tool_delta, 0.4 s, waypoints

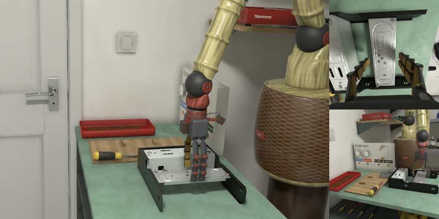R 117 543 1224, 0 100 0, 27 0 -96, 94. Camera 620, 1 27 96, 100 -5 0

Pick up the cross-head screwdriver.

R471465453500500501500
